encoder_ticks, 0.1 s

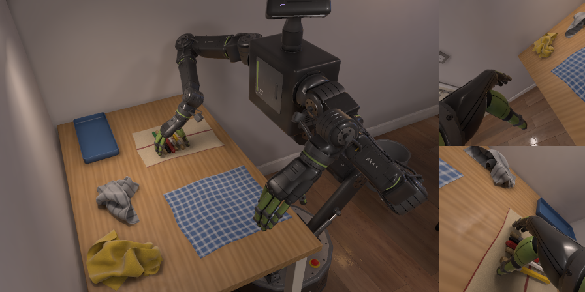R joints 73 62 -105 132 -156 68 -92, 392 -210 801, 0 0 -100, 100 0 0, 96, tips 15 -12 123, 21 106 124, 4 106 125, -13 107 122, -28 104 102. L joints -8 70 52 120 81 -102 14, 337 456 1065, 0 0 -100, -100 0 0, 96, tips 15 12 123, 21 -106 124, 4 -106 125, -13 -107 122, -28 -104 102. Torso joints 382. Base. Camera 677 915 1672, -31 -73 -60, -91 42 -4
2877,2754,855,3549,275,2823,1001,96,15,-12,123,21,106,124,4,106,125,-13,107,122,-28,104,102,1957,2845,2641,3417,2965,892,2211,96,15,12,123,21,-106,124,4,-106,125,-13,-107,122,-28,-104,102,382,0,0,2048

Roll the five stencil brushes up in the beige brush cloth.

2868,2750,852,3543,263,2819,1007,95,15,-12,124,21,106,125,4,107,125,-13,107,122,-28,104,102,1957,2845,2641,3417,2965,892,2211,96,15,12,123,21,-106,124,4,-106,125,-13,-107,122,-28,-104,102,382,0,0,2048
